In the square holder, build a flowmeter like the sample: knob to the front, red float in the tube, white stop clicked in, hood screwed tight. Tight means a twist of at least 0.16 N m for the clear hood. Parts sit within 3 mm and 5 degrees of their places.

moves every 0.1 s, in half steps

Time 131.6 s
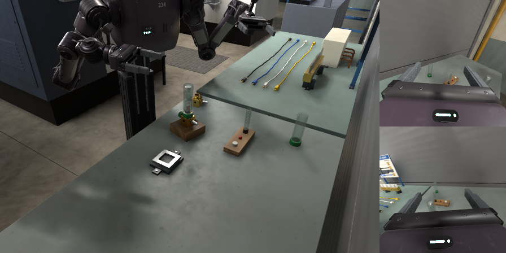C534 R472582461597509477477504403110e369624521 L570575530518512402402490480110e523625626

R498498502 L498498502
B500497500
B500488500
R496500500 B500476500
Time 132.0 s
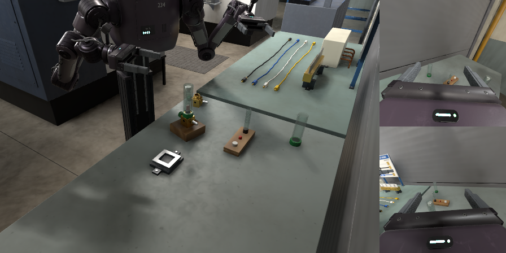C534 R470582460597510477477504403110e367624520 L568575529518512402403489480110e522625624

B500464500
B500455500
B500448500
B500443500
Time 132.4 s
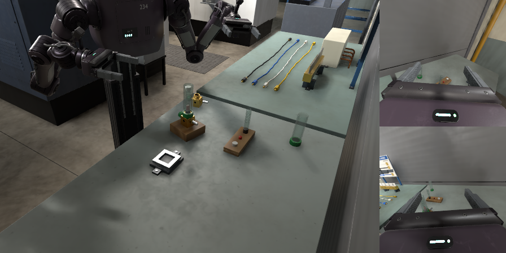C534 R452583447597509477477505403110e352624509 L550575516518512402402490481110e506625614

B500440500
B500440501
B500443501
B500448500
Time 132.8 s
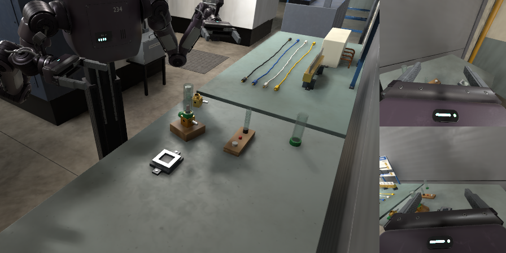C534 R430583432597509477477505403110e330624494 L528574501518512402403490480110e484625599

B500455500
B500464500
B500474500
B500486500
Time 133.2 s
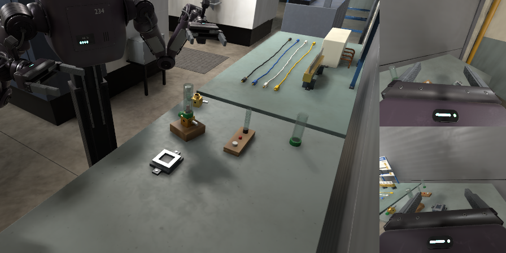C534 R418583424597509477477505403110e316624484 L516574492519512402403490480110e470625589

hold
hold
hold
hold
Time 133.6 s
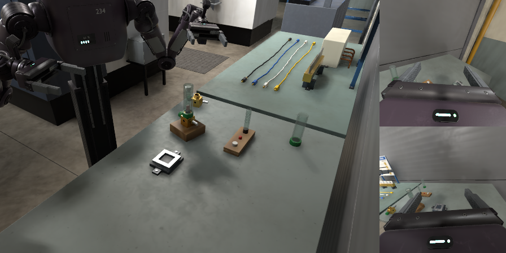C534 R419582425597509477477504403110e316624483 L517575493518512402403489480110e470625589

hold
hold
hold
hold
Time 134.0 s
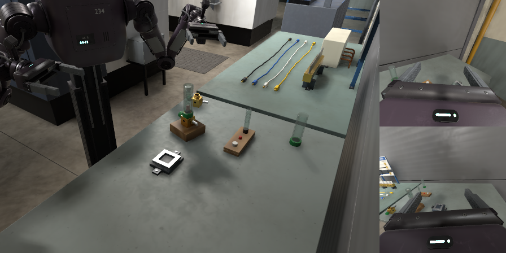C534 R418582424597509477477505403110e315624483 L516575493518512402403490480110e470625588

hold
L506504492508502500500e527478521
L515508480516506498500e557454540
L523514467522512499500e585436532
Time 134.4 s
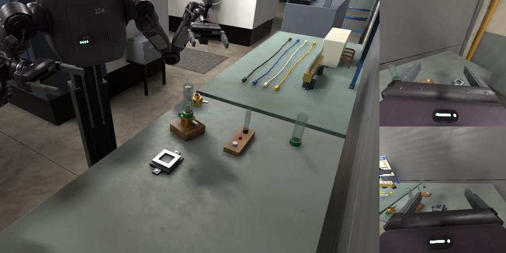C534 R418582424597509477477504403110e316624484 L519576489515520403402492483110e476620593

L529518459530514497500
L531520459534514497500
L527522463534514497500
L523524469534514497500
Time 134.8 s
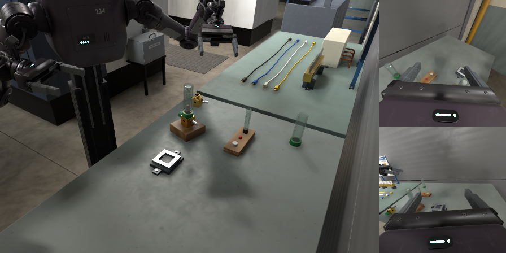C534 R419582424597509477477504403110e315624484 L525581481506541409400496492110e498600595

L521524473534514497500
L517522480530512497500
L510522488528510497500
L508522496526510499500
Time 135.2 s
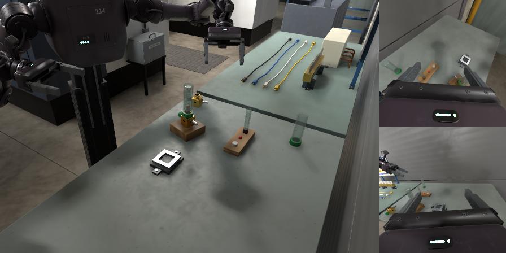C534 R419582424597509477477504403110e315624484 L530587475498564423400499502110e510572596

L510522504524508499500e498328510
L506522506522510497500e492358488
L496524504520504499496e495404474
L498524506518490502500e499446478
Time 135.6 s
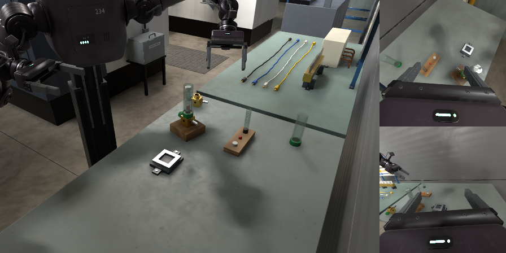C534 R419582424597509477477504403110e316624484 L531593477497576435400500504110e509542595

L498526514514478504491e500480486
L497528520512470506500
L493528528510466506495
L487530534510464506500
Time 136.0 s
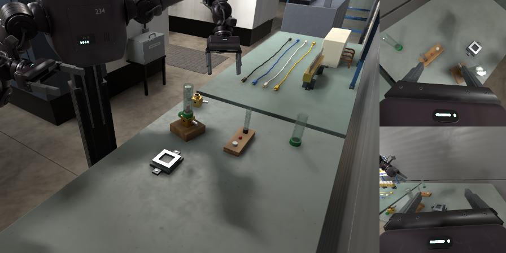C534 R419582424597509477477504403110e315624484 L531599481507582443402495481096e509540594

L483532540512464506495
L479536549512464506500
L477536553510468504495
L479532547508474504500e502552512
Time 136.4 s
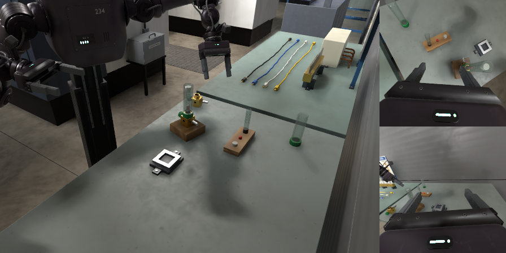C534 R419582424597509477477504403110e316624484 L526607491517586452410493456086e509550597

L481526542508478504500e496514512
L479528543508478504496
L473534555510472504500
L468538563512468506495
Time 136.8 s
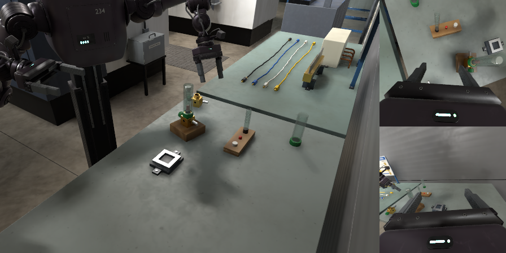C534 R419582424597509477477504403110e316624484 L523613500522589461419494441082e506546601

L470538561510466506500
L472536557510464506495
L477532549512464506500
L481530542512466506495e516514482
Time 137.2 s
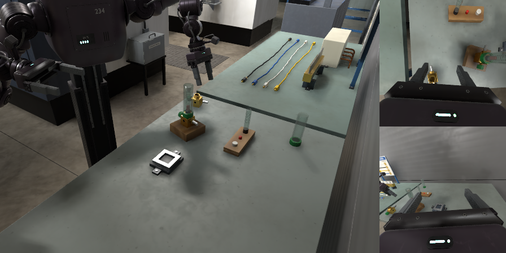C534 R419582424597509477477504403110e316624484 L516622513526594476441496419067e505543601

L483526538512466506500e517500476
L483524536510468506500e511482476
L479530535506480504500e498472490
L479536537e486472506
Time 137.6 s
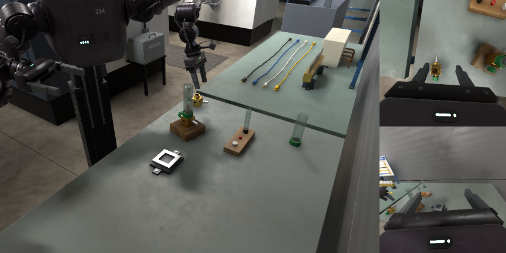C534 R419583424597509477477504403110e316624484 L512629521527596487458500409067e507540598

L481538540500498500500e485502520
L483538532500498500500e495526520
L487540520e502522508
L494528512
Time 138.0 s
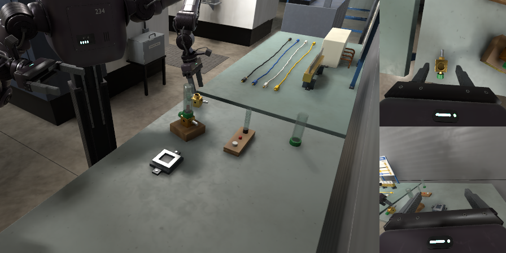C534 R419582424597509477477504403110e316624483 L510638527527596488459500409067e505541601

L496510504
hold
hold
hold
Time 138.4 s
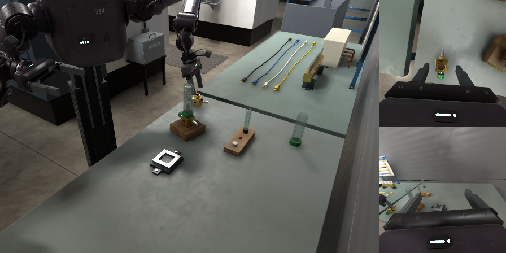C534 R419582424597509477477504403110e316624483 L509639527527596488459500409067e505541601

hold
hold
L498498502
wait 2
L498514502
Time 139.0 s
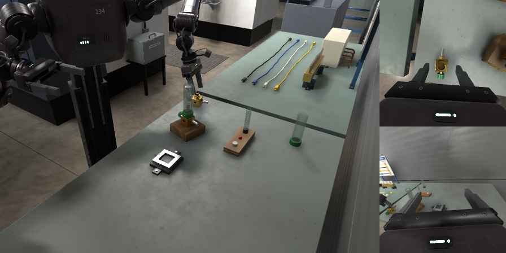C534 R419582424597509477477504403110e316624483 L509639527527596488459500409067e505541601

L500532502500500500496
L502548504
L502552502500500500491
L498546502
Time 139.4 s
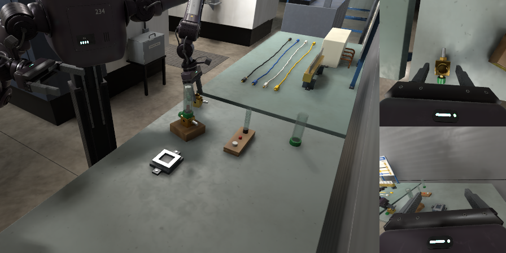C534 R419582424597509477477504403110e315624483 L510648527526596488459500409067e507547600

L498534502
L498516502
hold
hold
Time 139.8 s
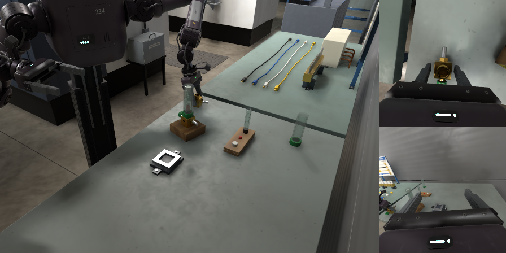C534 R419582424597509477477504403110e316624483 L510653527526596488459500409058e508550599

L498498500500500500460
L498498500500500500460
L498498502500500500460
L498498502500500500490
L498498502500500500490
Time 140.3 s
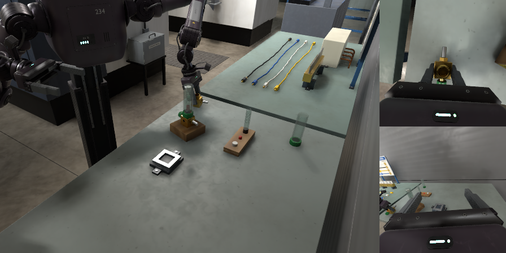C534 R419582424597509477477504403110e316624483 L510653527526596488459500409040e508550599

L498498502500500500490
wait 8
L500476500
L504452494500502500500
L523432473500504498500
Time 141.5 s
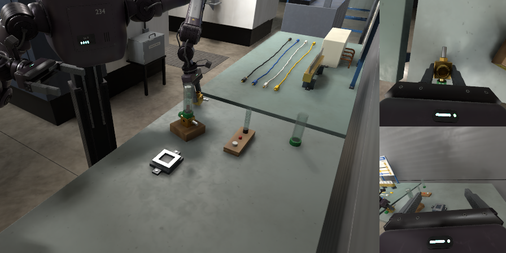C534 R419582424597509477477504403110e316624483 L511648527526596488458500409040e508548599

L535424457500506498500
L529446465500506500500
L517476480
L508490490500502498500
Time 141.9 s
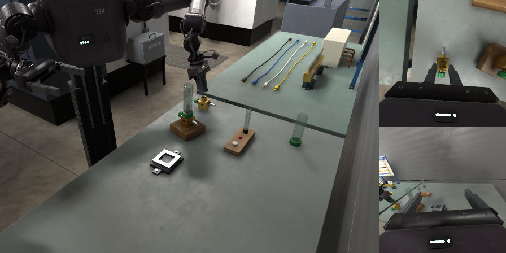C534 R419582424597509477477504403110e316624483 L517637519526596487455500411030e509554599

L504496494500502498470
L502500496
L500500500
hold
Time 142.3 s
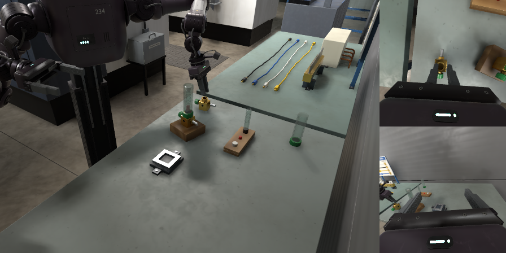C534 R419582424597509477477504403110e316624483 L518637518526596487454500411015e510557598

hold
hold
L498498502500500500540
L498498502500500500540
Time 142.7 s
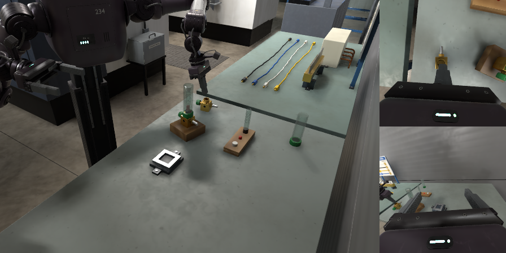C534 R419582424597509477477504403110e316624483 L518637518526596487454500411000e510557598

L498498500500500500540
L498498502500500500540
L500498502500500500540
L498500502500500500537
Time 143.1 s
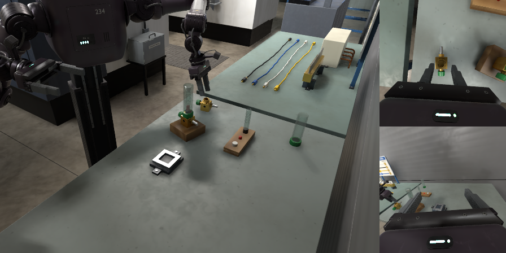C534 R419582424597509477477504403110e316624483 L518637518526596487454500411050e510557598

hold
L498498502
hold
L500512504500502500500
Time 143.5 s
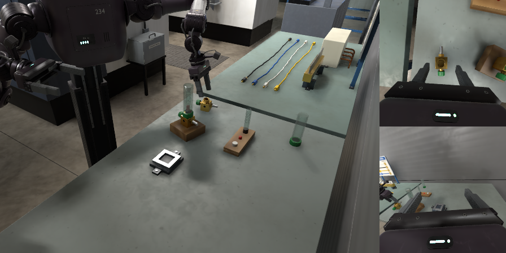C534 R419582424597509477477504403110e316624483 L518637518526596487454500411066e510557598

L502530510500504500500
L504548510
L502558506
L500554504
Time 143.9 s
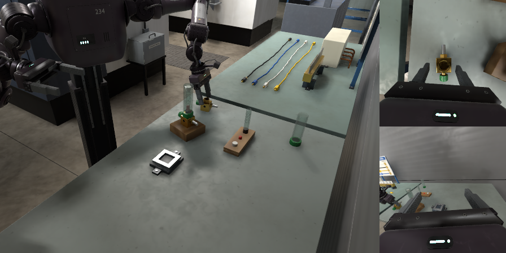C534 R419582424597509477477504403110e315624483 L519649520525596487452501412066e510557598

L498540502
L498522500
hold
hold
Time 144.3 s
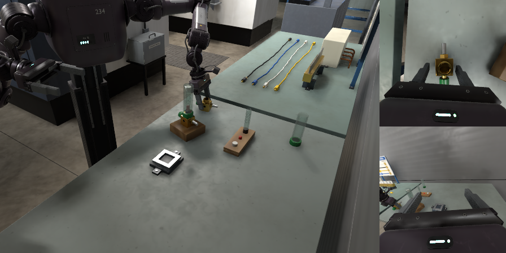C534 R419582424597509477477504403110e316624483 L519653520526596487452500412066e510560598

L498498502498500500460
L498498502498500500460
L498498502500500500460
L498498500500500500460
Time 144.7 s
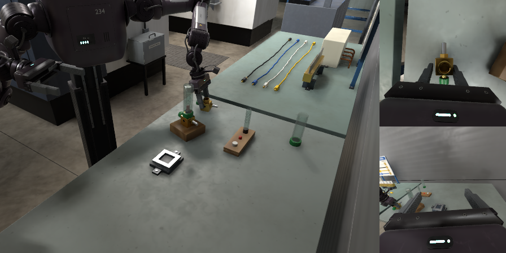C534 R419582424597509477477504403110e316624483 L518653520525596486452500412041e510559598

L498498500500500498460
L498498500500500500490
L498498500500500500490
L498498502500502500490
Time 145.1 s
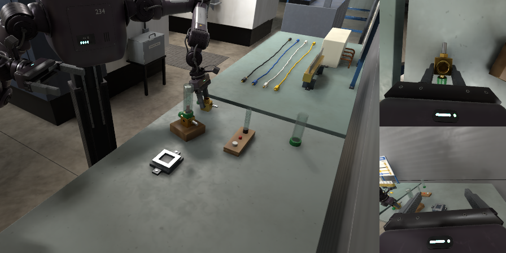C534 R419582424597509477477504403110e316624483 L519653520526596486452500412040e510560598

hold
L498498502500500500500
hold
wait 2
L500476498
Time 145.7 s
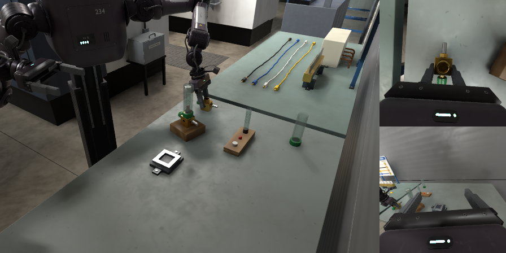C534 R419582424597509477477504403110e315624483 L519653520526596486452500412040e510559598

L504450492
L519428474
L527418461
L523438465500502498500e515552474
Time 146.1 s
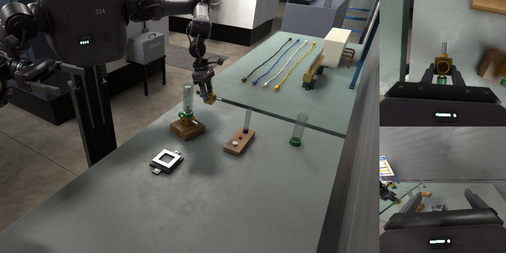C534 R419582424597509477477504403110e315624483 L522640514525596486452500412040e511565596

L515468478e513512478
L510480484e510494486
Re500498502 L504482488e508490488
Re500502498 L504482488e508488488
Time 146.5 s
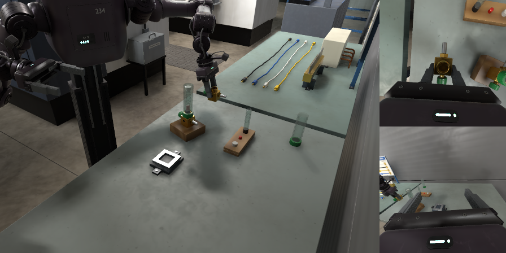C534 R419582424597509477477504403110e315624484 L525635510525596486451500413040e513565592

L508482486498502500500e508490486
L508480486e508488486
L508480488e508486484
L508480488e508486484
